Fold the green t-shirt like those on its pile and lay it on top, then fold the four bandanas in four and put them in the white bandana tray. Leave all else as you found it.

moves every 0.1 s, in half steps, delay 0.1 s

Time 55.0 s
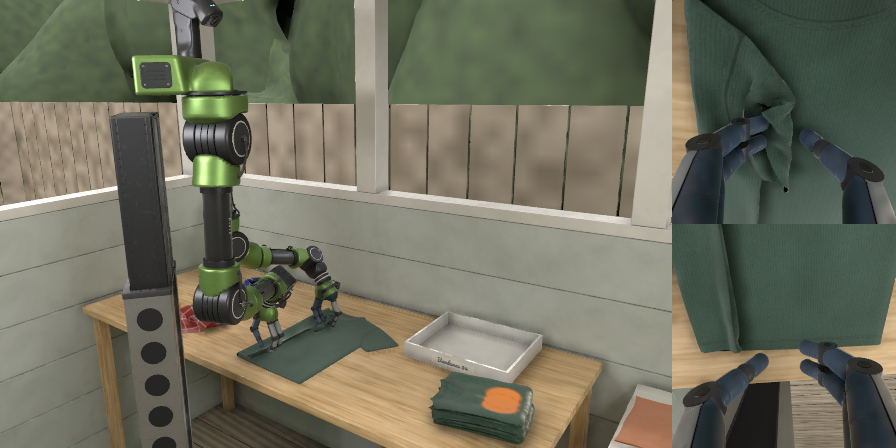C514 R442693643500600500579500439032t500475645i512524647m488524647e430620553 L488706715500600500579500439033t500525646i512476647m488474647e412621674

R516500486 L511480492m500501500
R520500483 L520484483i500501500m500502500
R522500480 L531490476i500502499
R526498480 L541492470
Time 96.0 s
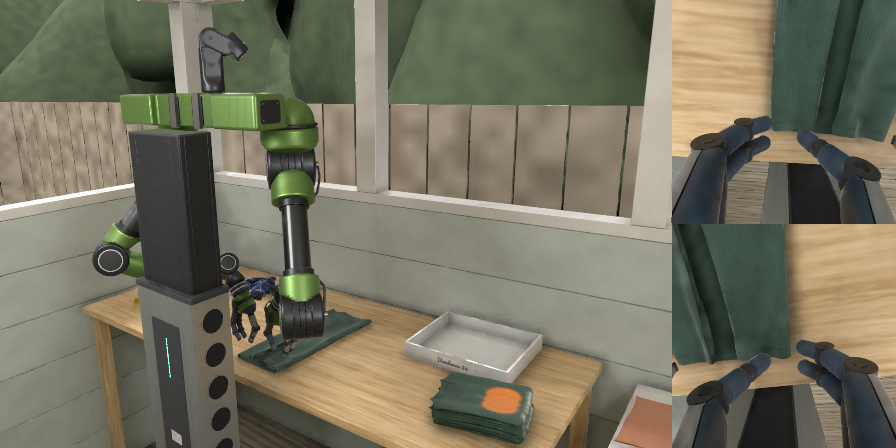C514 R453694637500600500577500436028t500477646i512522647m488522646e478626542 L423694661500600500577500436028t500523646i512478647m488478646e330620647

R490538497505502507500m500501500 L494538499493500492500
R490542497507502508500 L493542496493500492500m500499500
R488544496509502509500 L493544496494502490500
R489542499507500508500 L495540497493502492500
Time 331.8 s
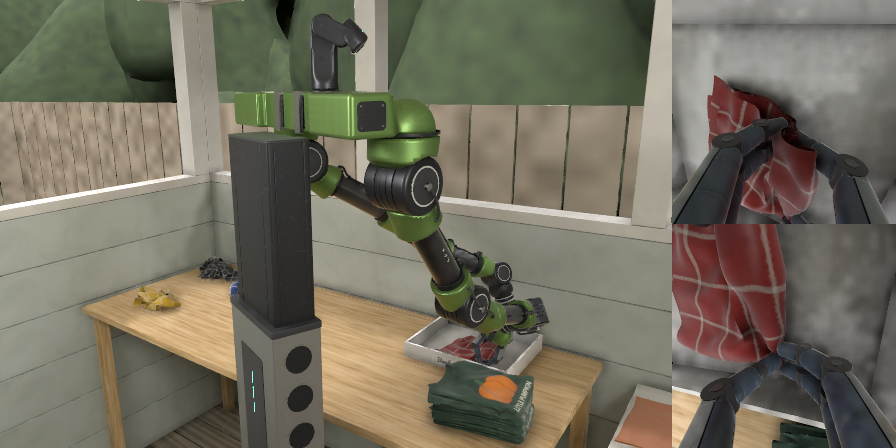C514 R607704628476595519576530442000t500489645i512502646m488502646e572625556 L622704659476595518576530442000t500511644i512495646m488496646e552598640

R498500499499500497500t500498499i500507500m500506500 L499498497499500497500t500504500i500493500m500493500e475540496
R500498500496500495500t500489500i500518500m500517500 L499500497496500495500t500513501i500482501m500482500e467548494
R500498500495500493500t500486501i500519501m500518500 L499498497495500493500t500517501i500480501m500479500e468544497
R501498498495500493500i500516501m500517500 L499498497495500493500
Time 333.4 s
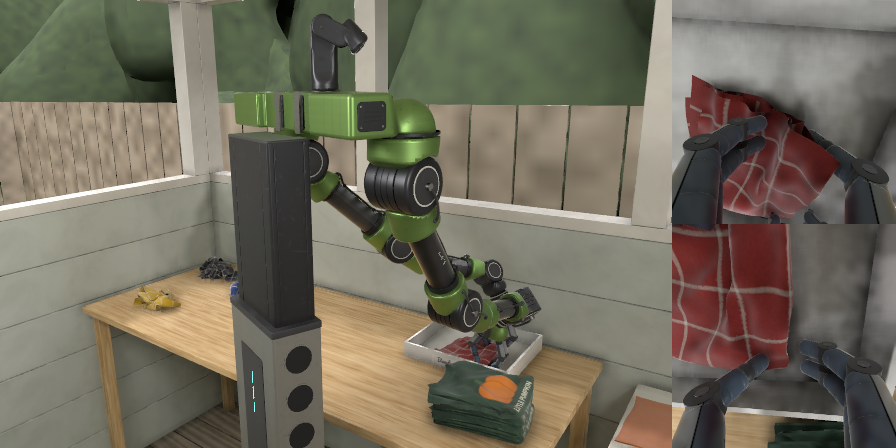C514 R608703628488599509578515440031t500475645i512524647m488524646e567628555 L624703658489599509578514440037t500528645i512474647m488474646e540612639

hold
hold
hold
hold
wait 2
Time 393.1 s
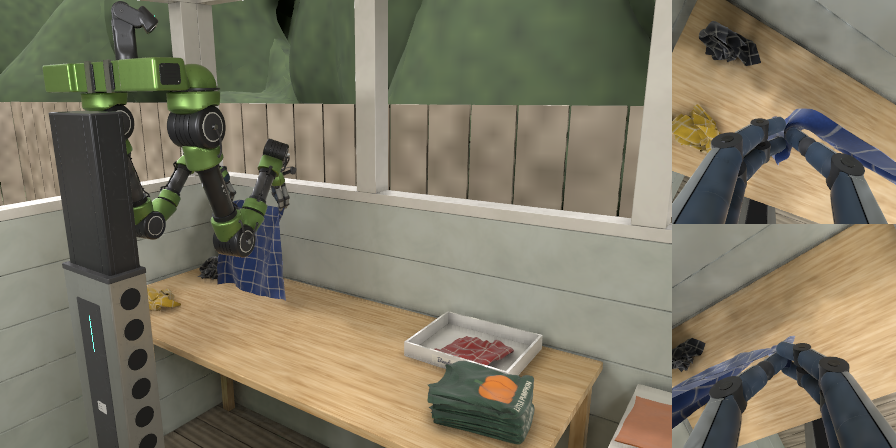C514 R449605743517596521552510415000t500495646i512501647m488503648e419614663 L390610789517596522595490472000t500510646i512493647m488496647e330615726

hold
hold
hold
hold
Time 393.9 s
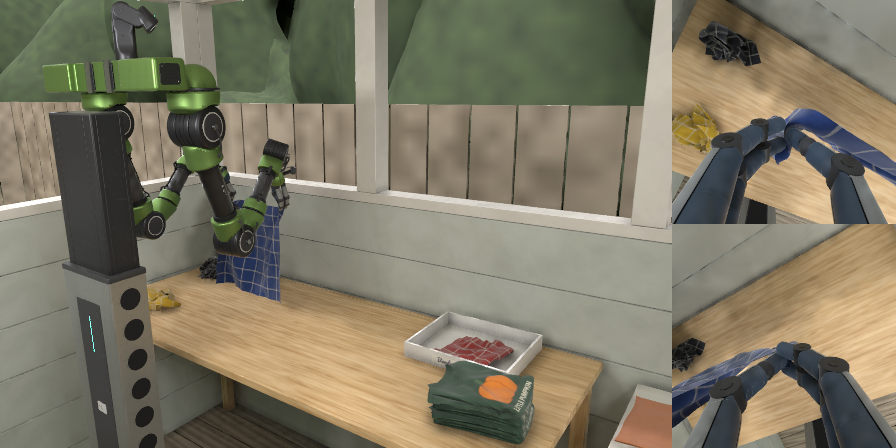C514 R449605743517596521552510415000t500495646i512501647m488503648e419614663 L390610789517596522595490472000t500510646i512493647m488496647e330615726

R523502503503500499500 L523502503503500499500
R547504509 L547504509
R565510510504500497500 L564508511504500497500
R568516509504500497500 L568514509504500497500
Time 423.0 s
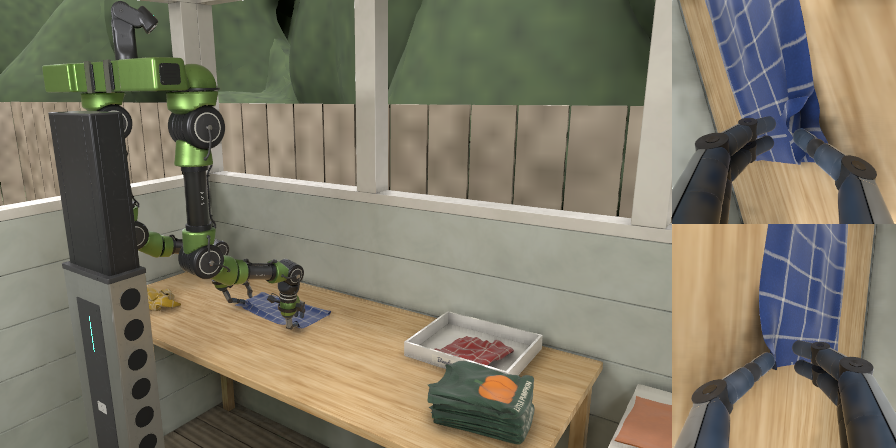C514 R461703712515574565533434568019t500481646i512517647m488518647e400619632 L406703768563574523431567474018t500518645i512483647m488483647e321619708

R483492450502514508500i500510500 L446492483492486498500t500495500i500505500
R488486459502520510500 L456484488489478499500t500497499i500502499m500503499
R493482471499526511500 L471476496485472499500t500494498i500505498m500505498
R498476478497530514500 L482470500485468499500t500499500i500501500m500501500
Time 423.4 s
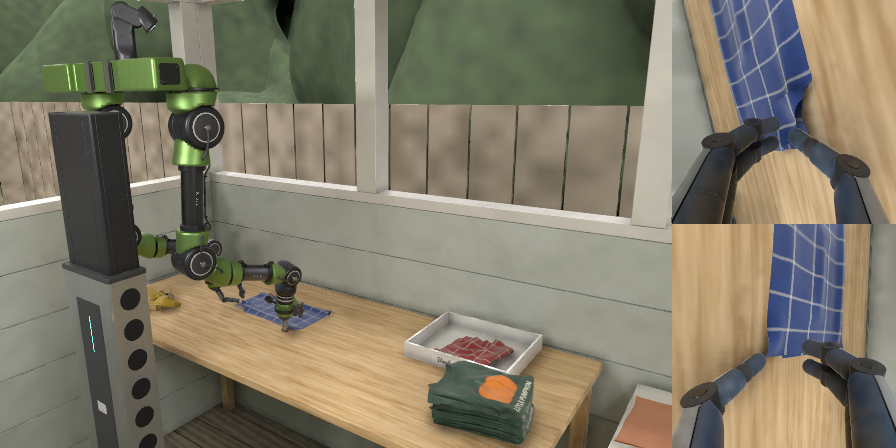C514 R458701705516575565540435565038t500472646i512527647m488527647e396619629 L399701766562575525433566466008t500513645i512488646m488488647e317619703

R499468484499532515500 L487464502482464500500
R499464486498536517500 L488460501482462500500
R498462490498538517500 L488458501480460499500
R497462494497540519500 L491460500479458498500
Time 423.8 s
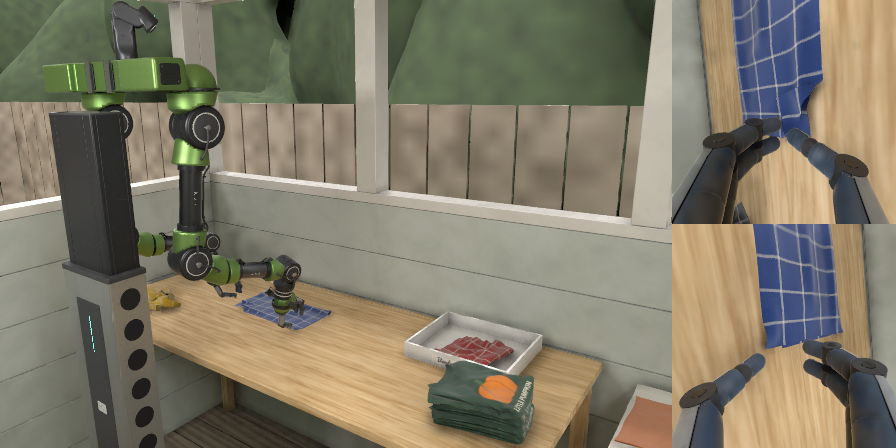C514 R459696703522577560558441555039t500472646i512528647m488528647e393618627 L396694766556577530444562445006t500512645i512489646m488489647e314619702

R497466496499540520500 L496464503479454498500
R497468501500542521500 L500470504479452498500
R496472503500544521500 L502472508479450498500
R496472503500544521500 L503474511480450496500
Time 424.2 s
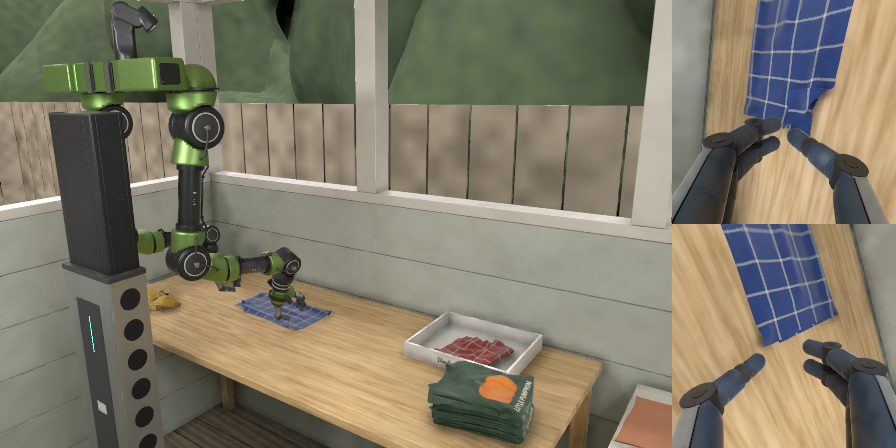C514 R458690702526580554575448541039t500472646i512528647m488528647e392618626 L396689767549580534461555427006t500512645i512489646m488489647e315619702

R495474504499544522500 L503476511481452497500
R494476506500542521500 L505478512481452497500
R494478508500540521500 L509480514481454497500
R493482510501538519500 L510482515481456497500
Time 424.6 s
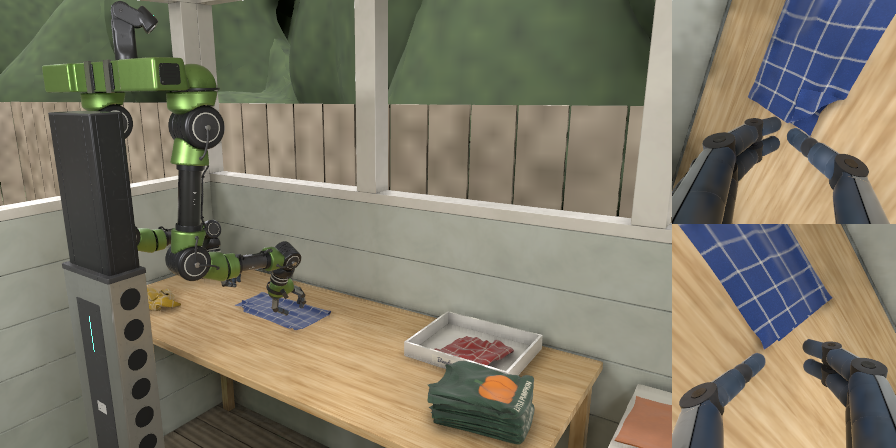C514 R458687703529583548587456524039t500472646i512528647m488528647e392618626 L396686769542583537480549415006t500512645i512489646m488489647e316619703

R493484510500536518500 L512486515483460498500
R493486510501534516500 L512488515486462497500
R493488510501530514500 L512492515486466497500
R490490510501528514500 L512494515488468498500
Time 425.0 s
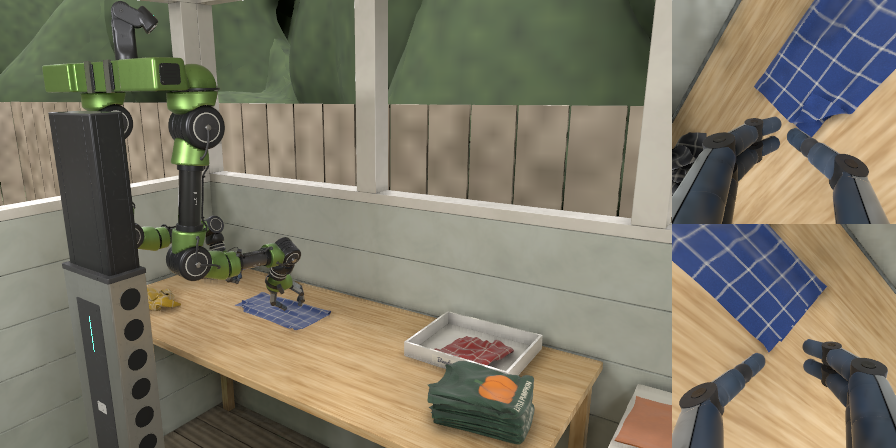C514 R457684704529586542593465507039t500472646i512528647m488528647e393618626 L398684771535586538500541409006t500512645i512489646m488489647e318619705

R490492510500526513500 L512496515488470498500
R492494511501524512500 L511498513489472499500
R494496508500518509500 L509500509492480498500
hold
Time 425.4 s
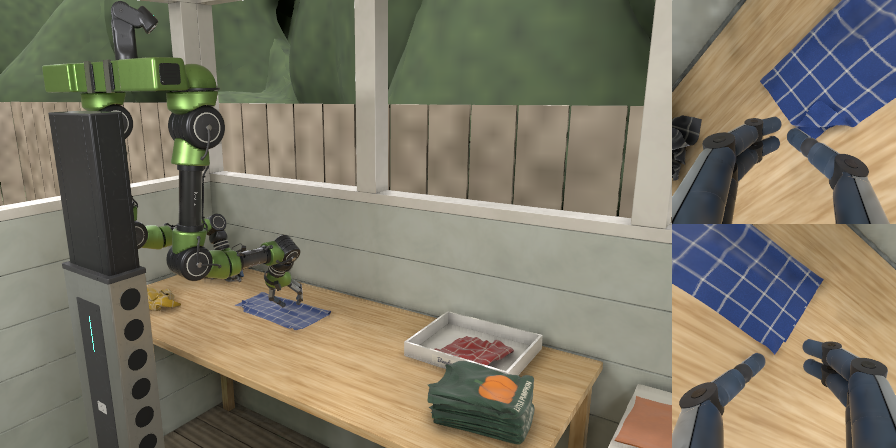C514 R456683706529588537596472492039t500472646i512528647m488528647e393618626 L400683774529588537516534407006t500512645i512489646m488489647e321619708

R497500501 L501500503
hold
hold
hold
L528504490494496503500
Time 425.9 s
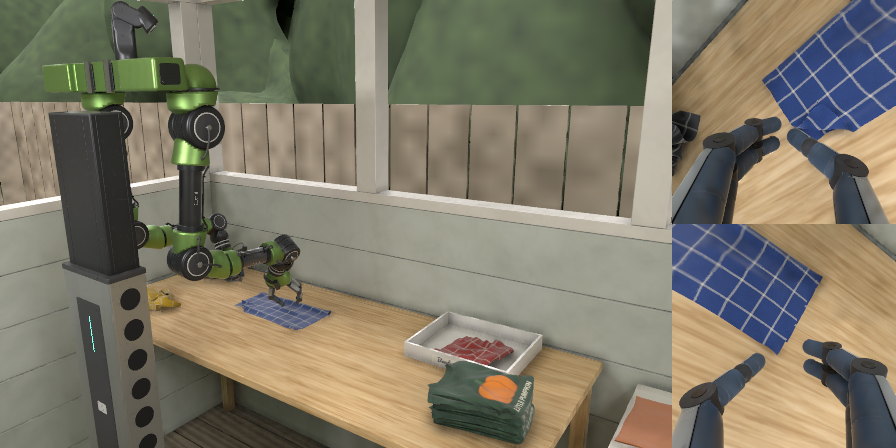C514 R455683706529588537596473490039t500472646i512528647m488528647e393618626 L400683774529588537518533407006t500512645i512489646m488489647e321619708

L556508480487492507500
L585518472478488511500
L596530469475486514500
L593548474469484515500
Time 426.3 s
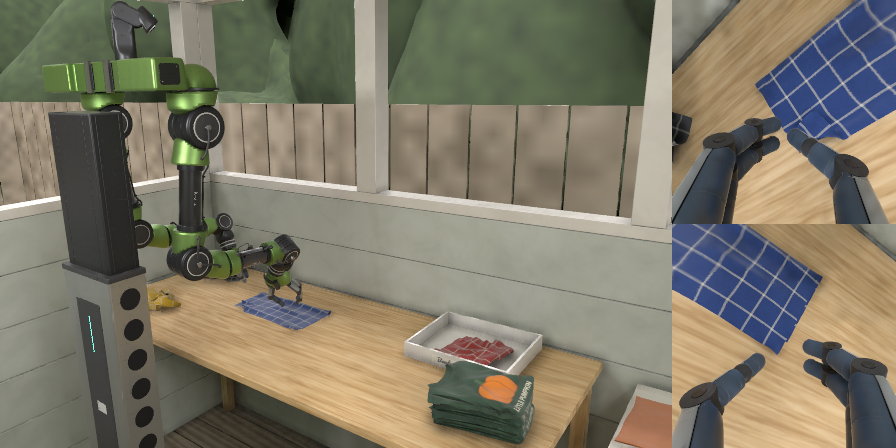C514 R455683706529588537596473490039t500472646i512528647m488528647e393618626 L406684772525591534520529406006t500512645i512489646m488489647e326618712

L582562478468484517500
L561576487473488513500
L540584494482492509500
L514584496
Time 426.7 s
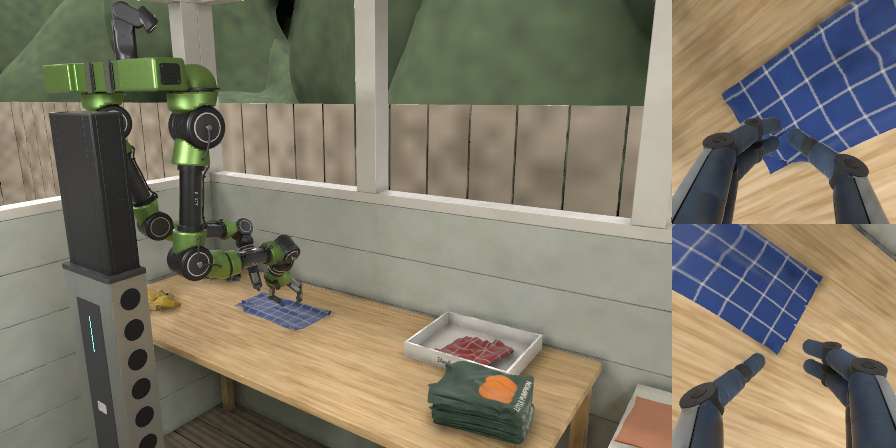C514 R455683706529588537596473490039t500472646i512528647m488528647e393618626 L420693768515597520526516405006t500512645i512489646m488489647e341614723

L491574495
L472552492
L460530490
L452514488
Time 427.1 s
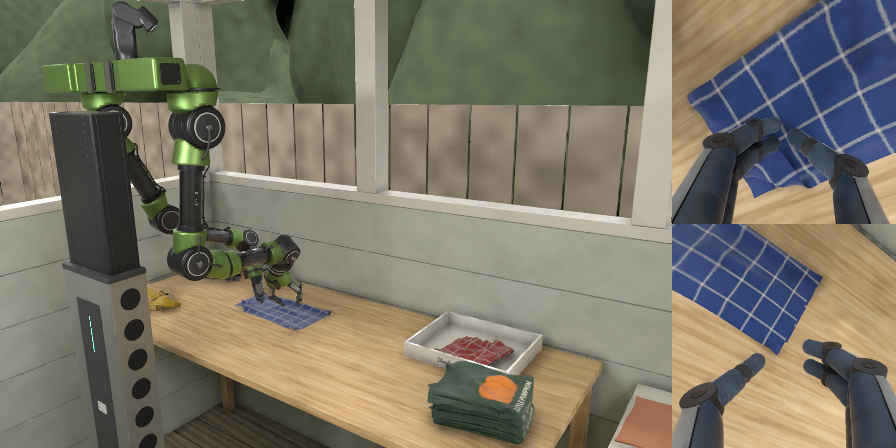C514 R455683706529588537596473490039t500472646i512528647m488528647e393618626 L420705768513598517528513405006t500512645i512489646m488489647e346611727

L447506485
L442502485
L439500486
L436500484
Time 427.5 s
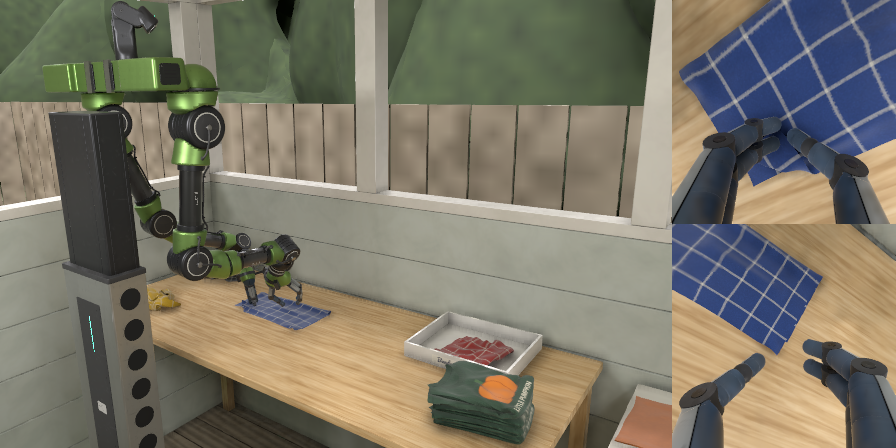C514 R455683706529588537596473490039t500472646i512528647m488528647e393618626 L412706766513598517528513405006t500512645i512489646m488489647e338615722

L436500484
L434502483
L436500484
L436500484
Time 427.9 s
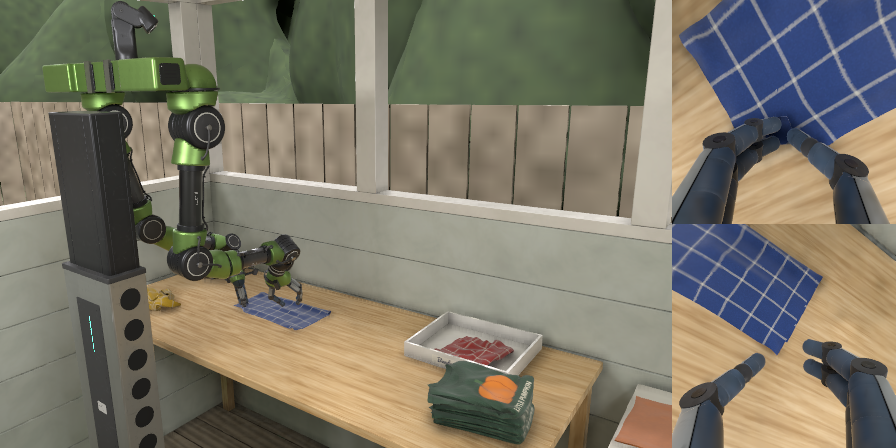C514 R455683706529588537596473490039t500472646i512528647m488528647e393618626 L404706764513598517528513405006t500512645i512489646m488489647e332617717

L438496485
L440486484
L444472486
L455446487
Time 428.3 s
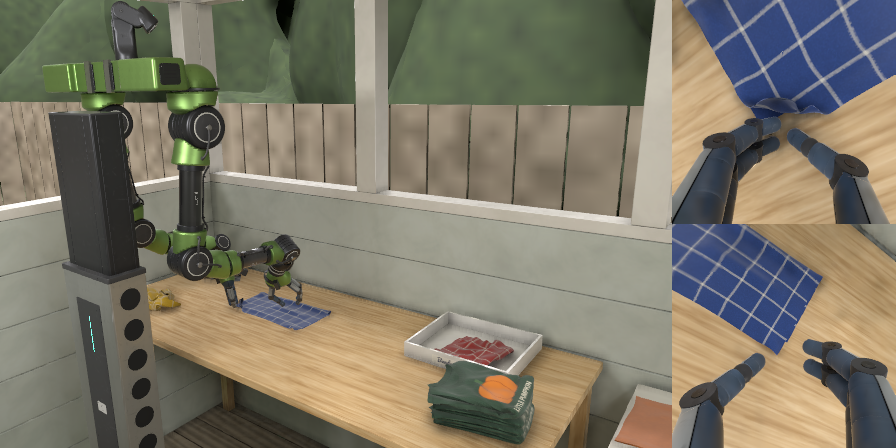C514 R455683706529588537596473490039t500472646i512528647m488528647e393618626 L393705761513598517528513405006t500512645i512489646m488489647e323619710

L468426492
L482436495
L490460497
hold
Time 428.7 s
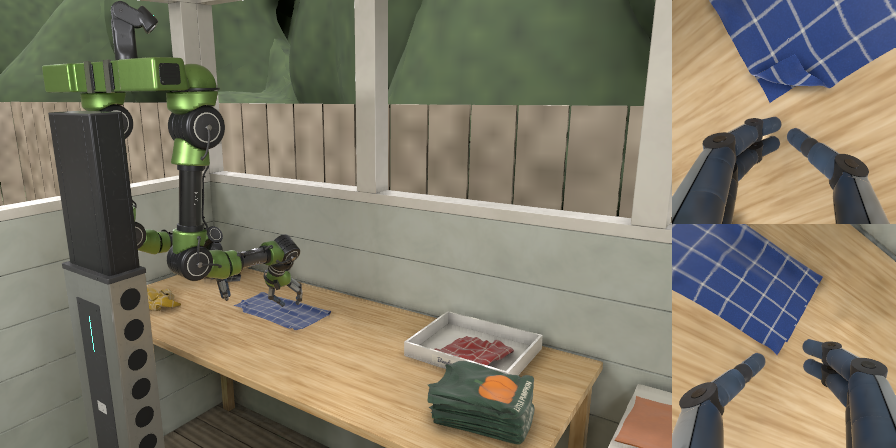C514 R455683706529588537596473490039t500472646i512528647m488528647e393618626 L388696760513598517528513405006t500512645i512489646m488489647e319619706

hold
hold
L500500500
R497502501500502500500t500496500i500504500m500504500 L502500501t500497500i500504500m500505500
R488500514498508504500t500493500i500507500m500507500 L510494503498498499500t500496500i500505500
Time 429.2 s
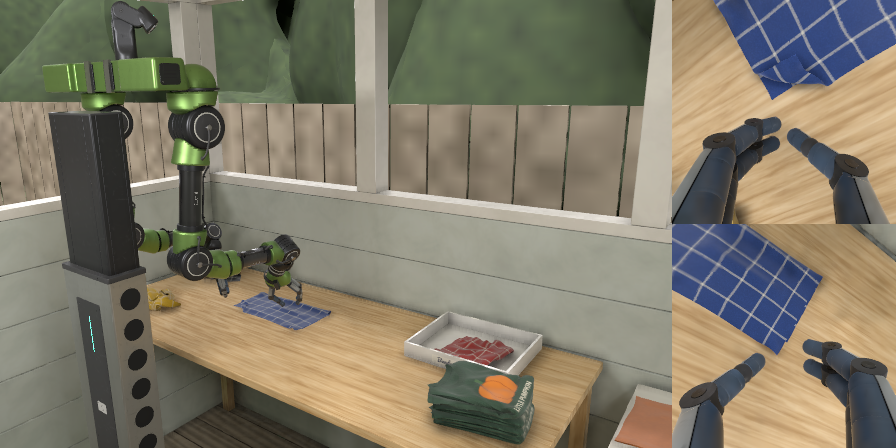C514 R455683706529588537596473490039t500471646i512528647m488528647e393618626 L388694760513598517528513405006t500512645i512489647m488489647e318619705

R479500532494514508500i500506500 L519488503496496498500t500496500i500505500m500506500
R470498548490522515500 L528480506495494497500t500496500i500505500
R462498559488526519500 L535476507492494498500t500498499i500502499m500502499
R455498569486532522500 L540474510492494498500t500495498i500504498m500505498
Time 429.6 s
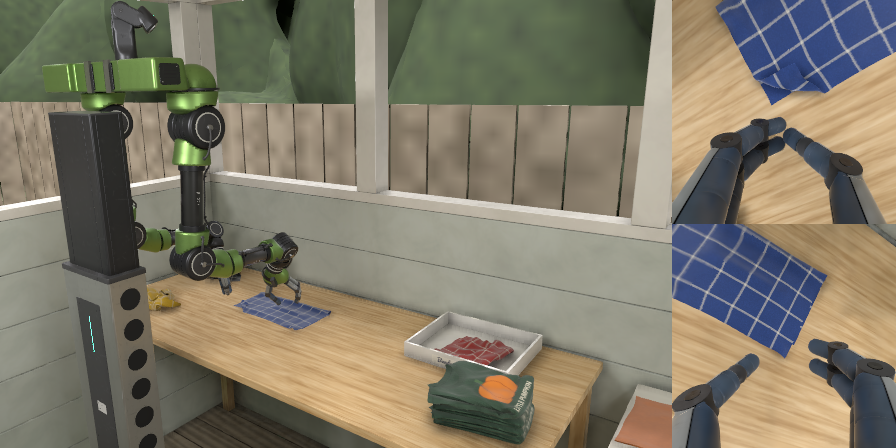C514 R452683711527591531596477484052t500465646i512534647m488534647e395618627 L390692760513598515530511405000t500507645i512494647m488495647e319619707

R449498575485534524500 L546470511490492497500t500492496i500506497m500507497
R445498582484538526500 L549468510490492497500
R443498585483540527500 L551464511491490495500t500499500i500501500m500502500
R442498587483540527500 L551464511491490495500
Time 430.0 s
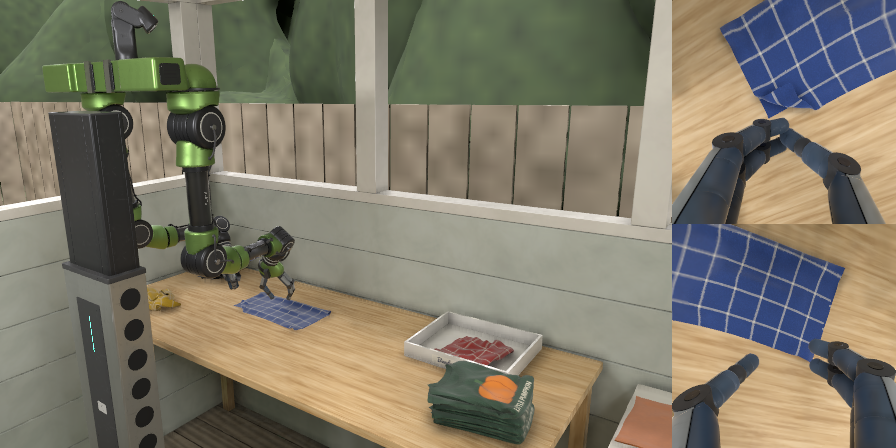C514 R445682722521596519594486467052t500465646i512534647m488534647e402619633 L398687762514598511534506406000t500505644i512496645m488497646e324619711

R442498585483540527500 L550464513491490495500
R447498578484536526500 L546468511491492495500m500502499
R451498571485534524500 L543470509490492497500
R457498563489530521500 L537474506492494498500
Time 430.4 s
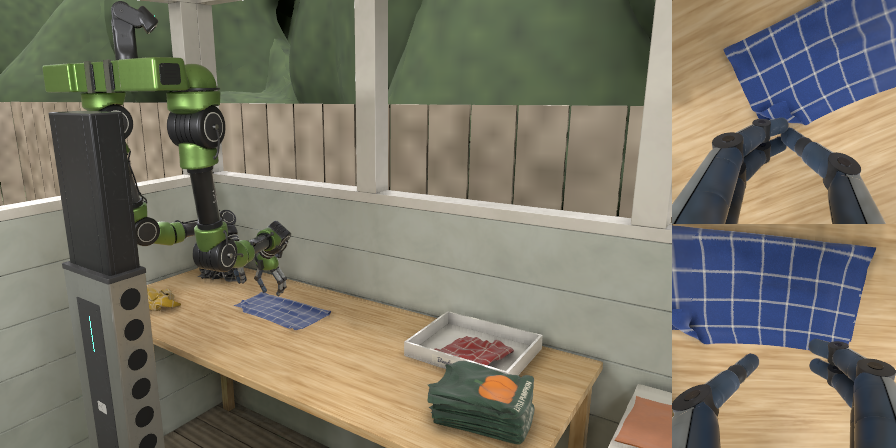C514 R435682736508600505585496447052t500465646i512534647m488534647e409618646 L406681764516599507539500408000t500506645i512496646m488497646e329617716

R462498555491526518500 L533476506493494496500
R474498536493518512500 L522484505
hold
R493500505
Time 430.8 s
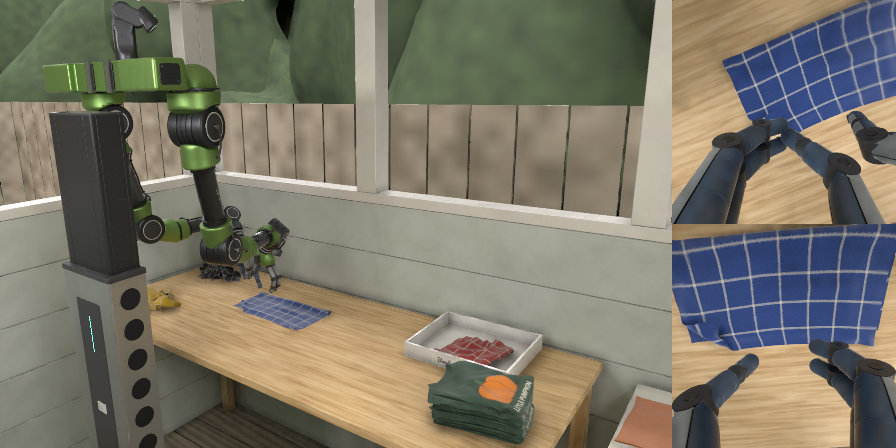C514 R430682743501600500579499438052t500465646i512534647m488534647e411617652 L410678765517598504541497409000t500506645i512496646m488497646e332617719

hold
R498500499
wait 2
R500510500e500508500 L499510497e500508500
R498524499e500524500 L499524497e500524500
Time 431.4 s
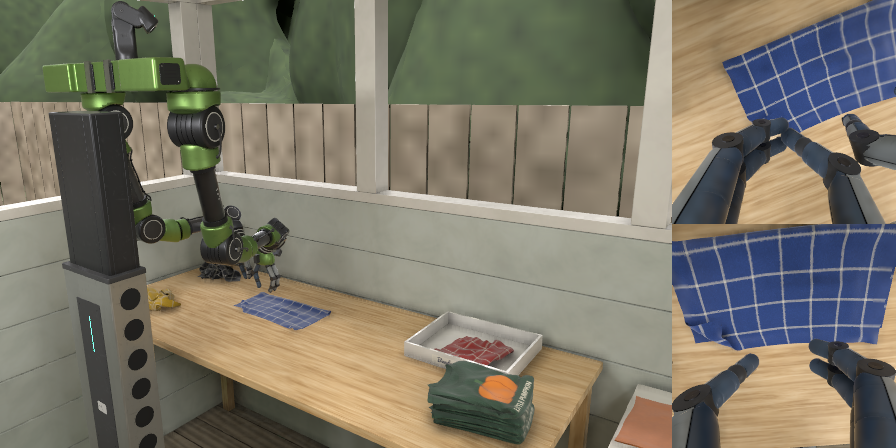C514 R430682743500600500578500438052t500465646i512534647m488534647e411617653 L411678765517598504541496409000t500506645i512496646m488497646e332617719

R498544499e500540500 L499544497e500540500
R499562497e500552500 L498562499e502552501
R499570497e500556500 L498568499e502556501
R499566497e500558500 L498564499e502558501
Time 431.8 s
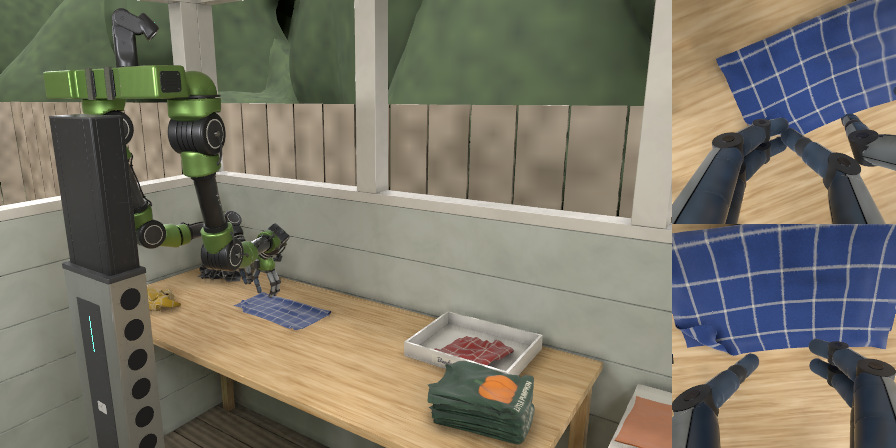C514 R430689743500600500578500438052t500465646i512534647m488534647e411622653 L411685765517598504541496409000t500506645i512496646m488497646e332621719

R498560499e500558500 L498560499e500558500
R498556499e500558500 L499558497e500558500
R498558499e500558500 L499558497e500558500
R500552500e500558500 L499552497e500558500
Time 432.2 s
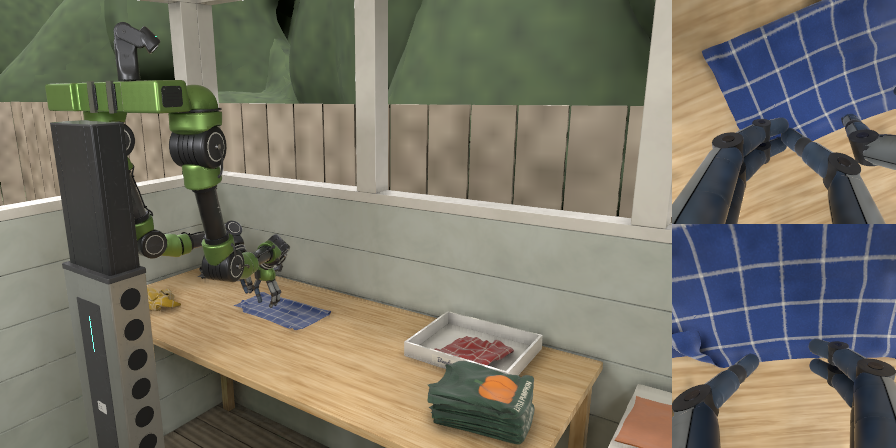C514 R430698743500600500578500438052t500465646i512534647m488534647e411631653 L411694765517598504541496409000t500506645i512496646m488497646e332630719

R500538500e500552500 L498538499e500552500
L498522499
hold
hold
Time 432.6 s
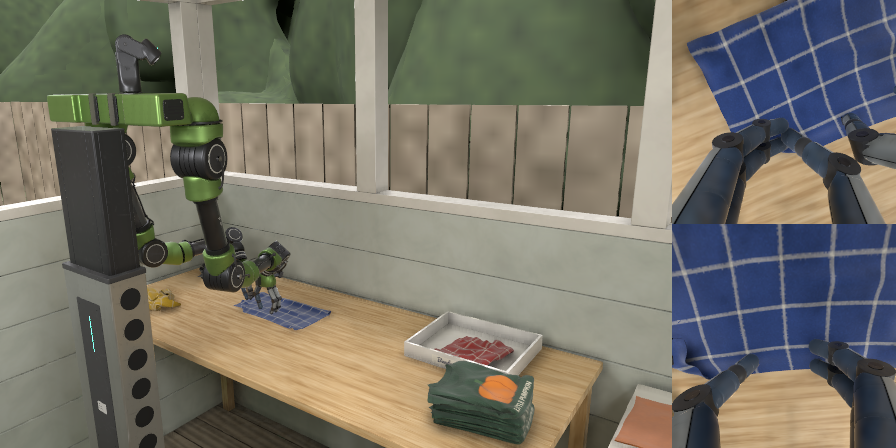C514 R430704744500600500578500438052t500465646i512534647m488534647e411639653 L411700765517598504541496409000t500506645i512496646m488497646e332638719

hold
hold
R499512497
R499520497
R498520495
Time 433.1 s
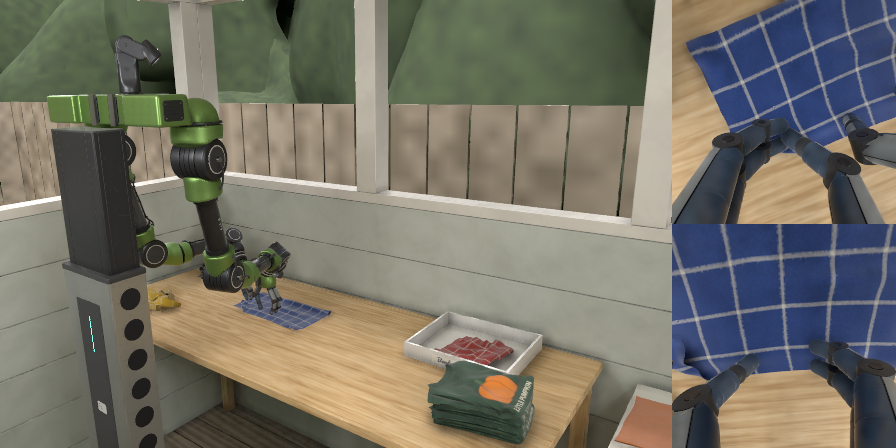C514 R430705743500600500578500438052t500465646i512534647m488534647e411639653 L411700765517598504541496409000t500506645i512496646m488497646e332639719

hold
hold
hold
hold
R498502499
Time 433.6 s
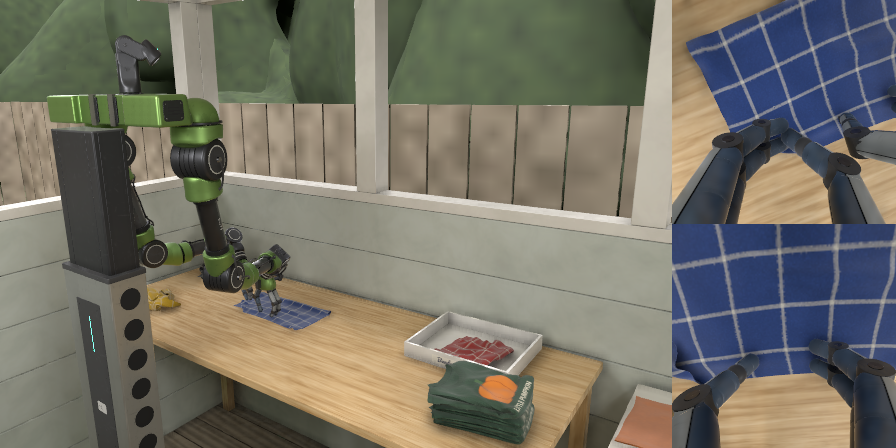C514 R430707743500600500578500438052t500465646i512534647m488534647e411639653 L411700765517598504541496409000t500506645i512496646m488497646e332639719

R500504500
R500506500
R500508500
R498508499
R498508499
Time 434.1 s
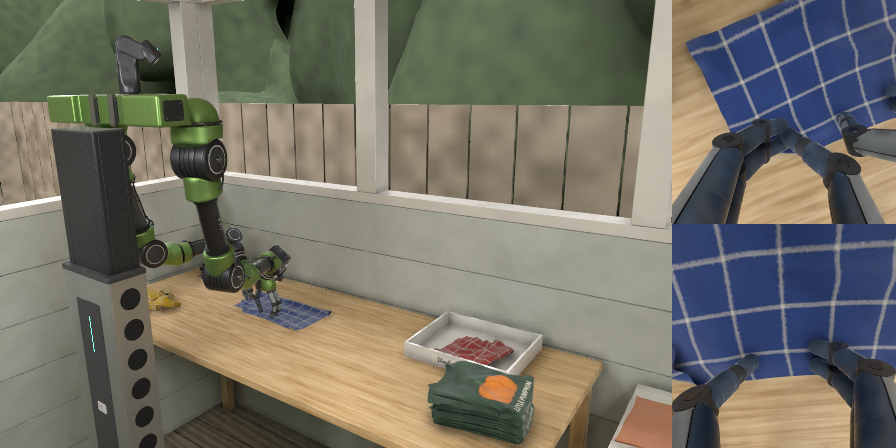C514 R430707743500600500578500438052t500465646i512534647m488534647e411639654 L411700765517598504541496409000t500506645i512496646m488497646e332639719

R499508497
hold
Rt500499500
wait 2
L500512504
L499524511
Rt500499500 L499534511499500502500
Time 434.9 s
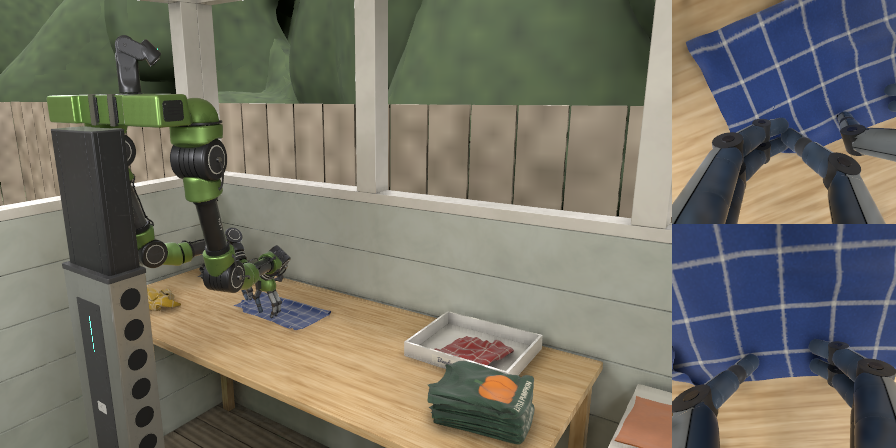C514 R430708743500600500578500438052t500465645i512534646m488534646e411639654 L411700765517598504541496409000t500506645i512496646m488497646e332639719

L499536506
L499526502
R498506499
Ri500501500
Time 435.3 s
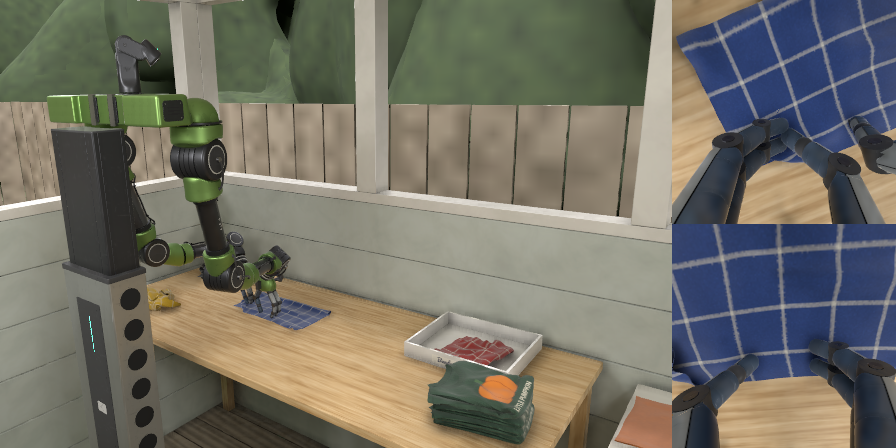C514 R430708743500600500578500438052t500465645i512534646m488534646e411639654 L410705767517599503541496409000t500506645i512496646m488497646e334638721

hold
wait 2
Rt500499501 L498504499
L500504500
R499506497 L500506500
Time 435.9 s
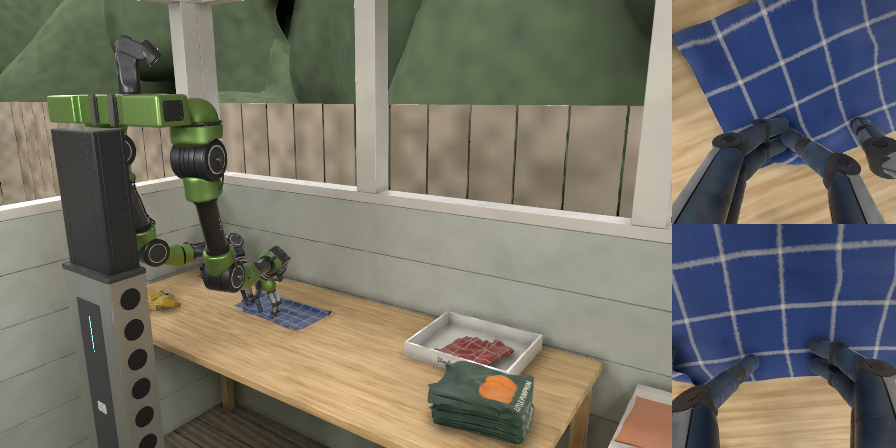C514 R430708743500600500578500438052t500465645i512535646m488535646e411639654 L410706766516599503541496409000t500506645i512496646m488497646e334638721

Ri500500501
R499506497
hold
R499506497500500500500t500498500 Lt500495498i500503499m500504498
Lt500493497i500505498m500506497
hold
Ri500501500 Li500505498
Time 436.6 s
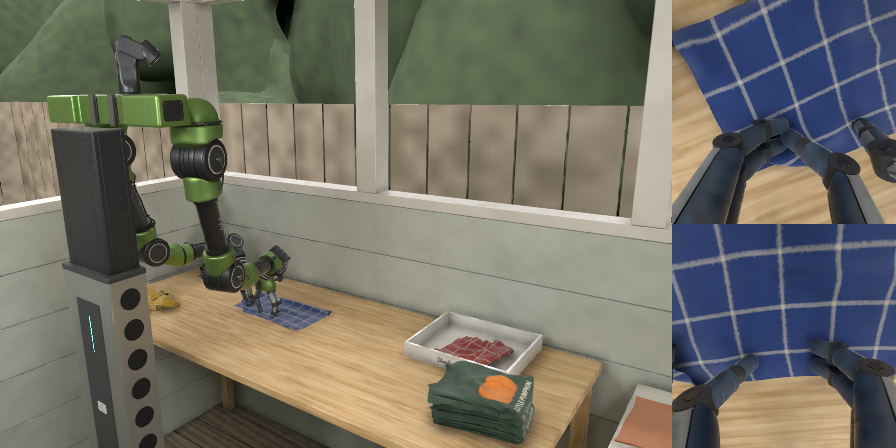C514 R430708743500600500578500438053t500464646i512534647m488535646e411639654 L411707767516599503541496409000t500504644i512497646m488497646e334638721

L493502496
L481502492501500498500
L469504490
L461504488
L458504489
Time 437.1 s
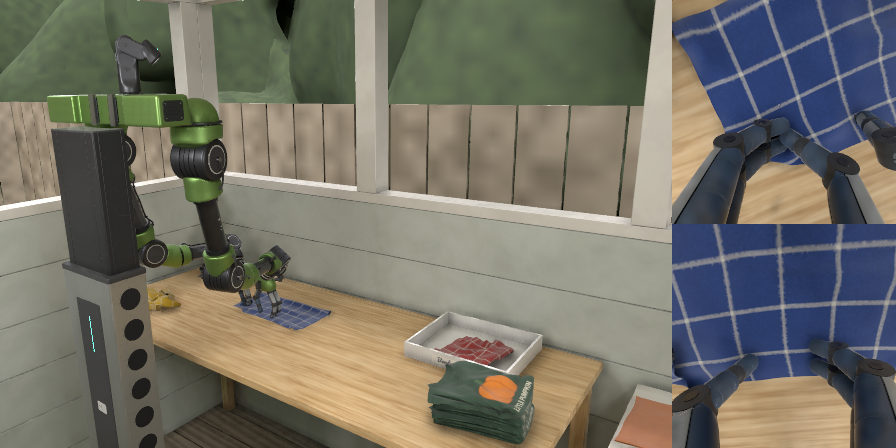C514 R430708743500600500578500438053t500464646i512534647m488535646e411639654 L408707766517598504541496409000t500504644i512497646m488497646e332639719

L456504488
L457504491
L456506488
Rt500499500 L460504490
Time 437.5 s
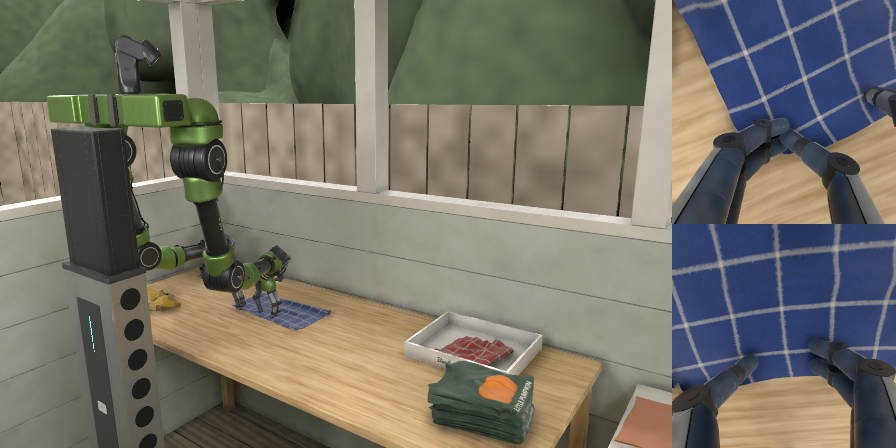C514 R430708743500600500578500438053t500464646i512534647m488535646e411639654 L401707764517598504541496409000t500504644i512497646m488498646e327640715

Rt500499500 L463506489
Rt500501500 L472504494
hold
hold
